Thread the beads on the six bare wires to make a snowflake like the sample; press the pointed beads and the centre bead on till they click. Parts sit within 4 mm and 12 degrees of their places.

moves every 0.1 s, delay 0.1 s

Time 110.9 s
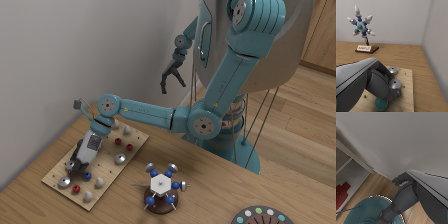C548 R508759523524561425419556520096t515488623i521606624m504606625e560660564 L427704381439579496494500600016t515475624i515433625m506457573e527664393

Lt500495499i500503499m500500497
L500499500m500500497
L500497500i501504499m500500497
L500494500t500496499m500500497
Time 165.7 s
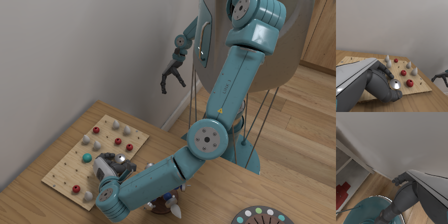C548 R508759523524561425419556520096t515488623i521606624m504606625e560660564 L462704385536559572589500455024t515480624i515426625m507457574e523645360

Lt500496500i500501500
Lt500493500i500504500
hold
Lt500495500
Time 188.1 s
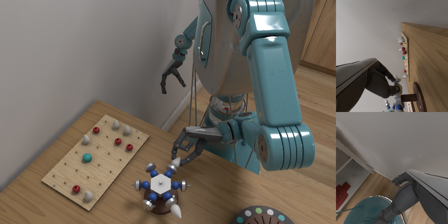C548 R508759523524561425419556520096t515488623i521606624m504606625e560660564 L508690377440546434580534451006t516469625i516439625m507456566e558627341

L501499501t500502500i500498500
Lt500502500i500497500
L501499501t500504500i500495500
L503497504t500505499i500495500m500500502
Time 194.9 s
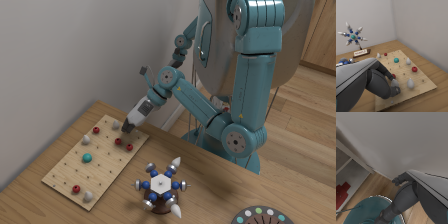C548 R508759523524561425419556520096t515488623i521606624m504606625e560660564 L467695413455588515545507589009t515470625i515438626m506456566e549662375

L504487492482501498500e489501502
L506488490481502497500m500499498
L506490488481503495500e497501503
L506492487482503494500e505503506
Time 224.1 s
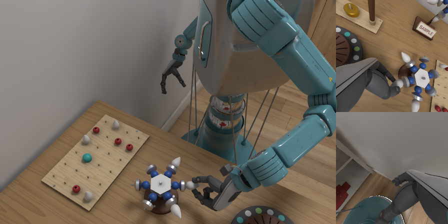C548 R508759523524561425419556520096t515488623i521606624m504606625e560660564 L519690354432545558501421562005t515468624i516441625m507456573e607644391

Li508538477m500500497
Lm500500497
Lm500500497
L498500500i508539477m500500497
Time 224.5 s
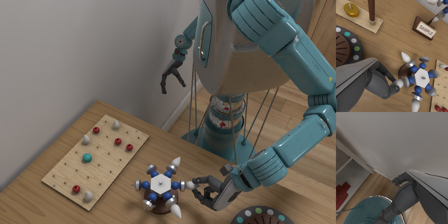C548 R508759523524561425419556520096t515488623i521606624m504606625e560660564 L519690354432545558501421562003t515467624i516441625m507456569e607644391

hold
L497500500m500500497
L496500501
L493500501
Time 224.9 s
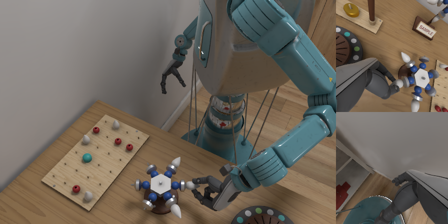C548 R508759523524561425419556520096t515488623i521606624m504606625e560660564 L519690354432545558500421562003t514466623i516441625m507456566e607644391

L490501502i509539476m500500497
L487501503
L485501504
L486501504i509539476m500499499
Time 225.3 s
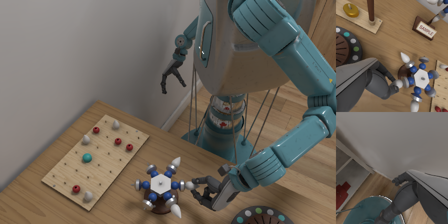C548 R508758523524561425419556520096t515488623i521606624m504606625e560660564 L518690354432545557500421562004t512467623i516441625m507456564e606644390

L487501504
L493500503
L498499502
L498499502
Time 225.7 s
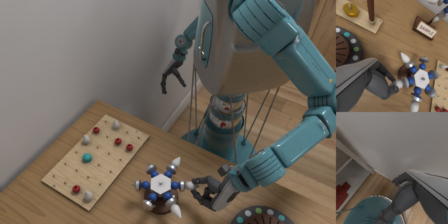C548 R508759523524561425419556520096t515488623i521606624m504606625e560660564 L519690354432545557500421562004t513467623i516441625m507455563e606644390

hold
L497500502
hold
hold
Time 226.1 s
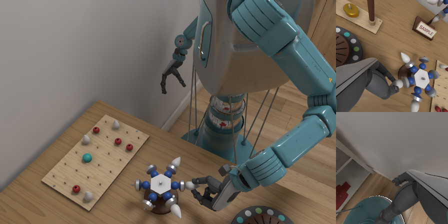C548 R508759523524561425419556520096t515488623i521606624m504606625e560660564 L519690354432545557500422562004t513467623i516441625m507455563e607644391

hold
hold
hold
L498499501t506464482i508537479
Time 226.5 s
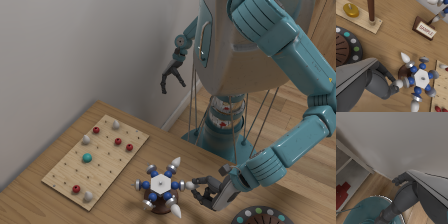C548 R508759523524561425419556520096t515488623i521606624m504606625e560660564 L519690354432545557500422562004t513467623i516441625m507455563e607644391

L500500501t504470487i506531484m500500499
L500500501t504477491i505524489
L501500501t502485495i503517493
L503500501t501489497i502513496
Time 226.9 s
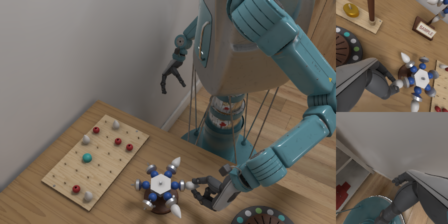C548 R508759523524561425419556520096t515488623i521606624m504606625e560660564 L519690354432545557501422562005t514467624i516441625m507455562e607644391

L504500501t501491498i502511497
Lt500493498i501509497
Lt500494499i501508498m500500501
Lt499496499i501507498
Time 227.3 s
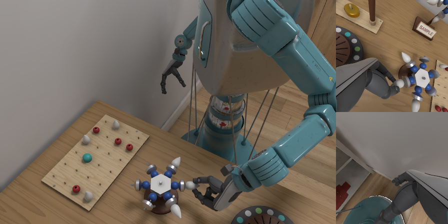C548 R508759523524561425419556520096t515488623i521606624m504606625e560660564 L520690354431545558501422562005t514468624i516441625m507455562e607643391

Li501506498m500500502
Lt499497499m500500502
Lm500500502
Li501505499m499501502
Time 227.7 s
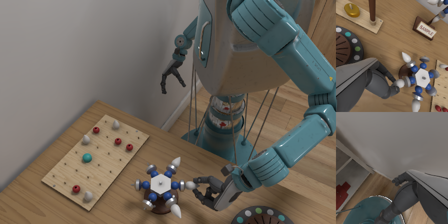C548 R508759523524561425419556520096t515488623i521606624m504606625e560660564 L520690354432545558501421562005t514468624i516441625m507455564e607643391

hold
Lm500500502
hold
hold
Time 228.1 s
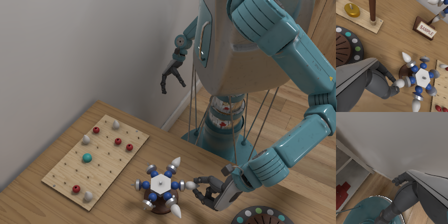C548 R508759523524561425419556520096t515488623i521606624m504606625e560660564 L520690354432545558501421562005t513468624i516441626m506456566e607643391

hold
hold
hold
Lm500501501
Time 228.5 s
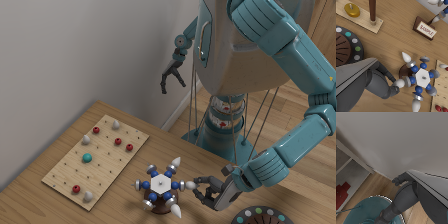C548 R508759523524561425419556520096t515488623i521606624m504606625e560660564 L520690354432545558501421562005t513468624i516441626m507455566e607643391

hold
Lt500498499
hold
hold
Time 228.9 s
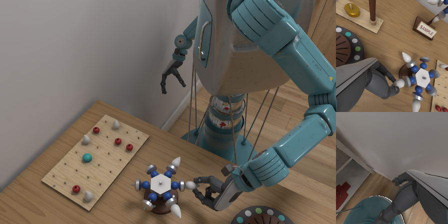C548 R508759523524561425419556520096t515488623i521606624m504606625e560660564 L520690354432545558501421562005t513468624i516441626m507456567e607643391

Li500504499
hold
hold
hold
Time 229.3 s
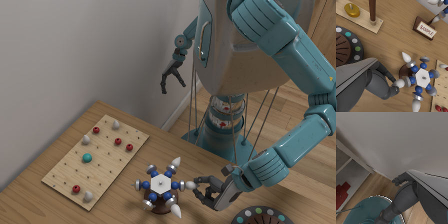C548 R508759523524561425419556520096t515488623i521606624m504606625e560660564 L520690354432545558501421562005t513468623i516441626m507456567e607643391

hold
hold
hold
hold
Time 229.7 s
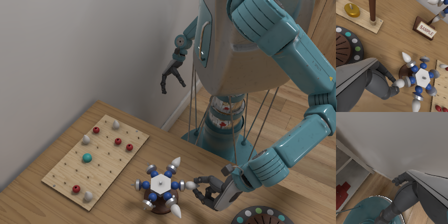C548 R508759523524561425419556520096t515488623i521606624m504606625e560660564 L520690354432545558501421562005t513468623i516441626m507456567e607643391

hold
hold
hold
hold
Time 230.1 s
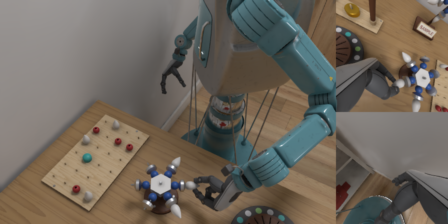C548 R508759523524561425419556520096t515488623i521606624m504606625e560660564 L520690354432545558501421562005t513468623i516441626m507456567e607643391

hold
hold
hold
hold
